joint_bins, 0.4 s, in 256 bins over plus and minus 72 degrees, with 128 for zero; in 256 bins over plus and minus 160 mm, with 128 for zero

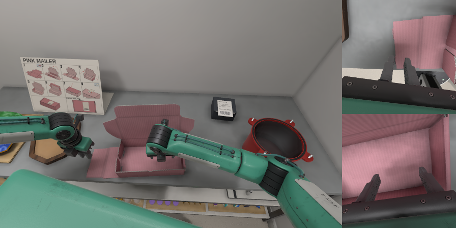R joints 51 0 -85 95 40 -94 72, 433 150 868, 19 5 -98, 30 -95 1, 80. L joints 76 90 -113 126 65 -61 47, 339 459 884, 1 1 -100, 9 -100 -1, 21. Torso joints 734. Base. Head 16 49. Camera 129 26 1522, 63 18 -76, 27 -96 0

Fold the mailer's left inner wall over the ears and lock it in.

125 127 127 122 129 131 125 186 120 127 124 115 127 142 138 48 128 128 128 128 128 128
